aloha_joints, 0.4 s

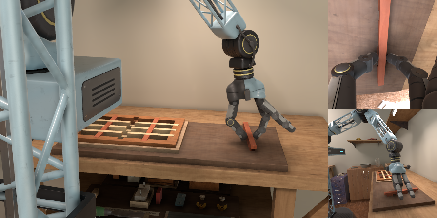R joints 0 64 -31 87 36 33 35, 763 -304 893, 3 -16 -99, 19 -97 17, 15, tips 0 -20 176, 30 119 162, 0 18 178, -30 121 160. Torso joints 666. Base. Camera -465 -375 1308, 93 26 -27, 28 -96 1
[0.002, 1.117, -0.538, 1.525, 0.627, 0.580, 0.607, 0.10, 0.000, -0.020, 0.176, 0.030, 0.119, 0.162, 0.000, 0.018, 0.178, -0.030, 0.121, 0.160, 0.666, 0.000, 0.000, 0.000]

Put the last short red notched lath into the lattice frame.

[0.006, 1.124, -0.533, 1.523, 0.630, 0.571, 0.604, 0.00, 0.000, 0.007, 0.163, 0.030, 0.114, 0.166, 0.000, -0.021, 0.156, -0.030, 0.114, 0.165, 0.666, 0.000, 0.000, 0.000]
